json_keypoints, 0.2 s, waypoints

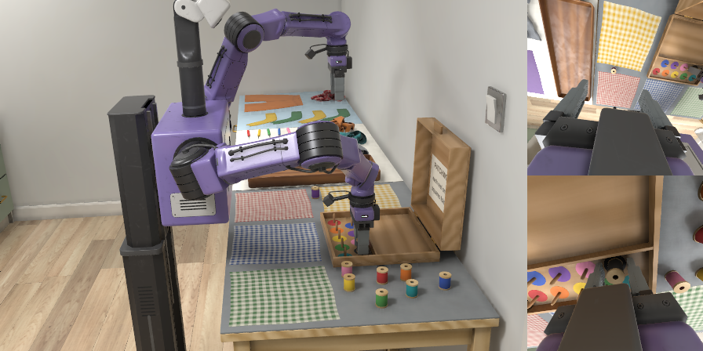R 475 -63 28, 0 0 -100, 0 -100 0, 42. L 469 368 358, 0 0 -100, 0 -100 0, 94. Base. Camera 230 -1493 762, -1 94 -34, 100 -1 -5
{"right": {"points": [475.5, -62.6, 147.7, 475.2, -31.5, 27.7, 475.2, -93.8, 27.7]}, "left": {"points": [469.1, 368.2, 477.9, 469.2, 311.2, 357.8, 469.2, 425.2, 357.9]}, "base": [0.0, 0.0, 0.000]}

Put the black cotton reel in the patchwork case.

{"right": {"points": [474.8, -63.0, 149.6, 475.1, -31.6, 29.7, 474.7, -94.0, 29.6]}, "left": {"points": [469.0, 368.4, 478.0, 469.2, 311.4, 358.0, 469.2, 425.4, 358.1]}, "base": [-0.2, 0.0, -0.001]}
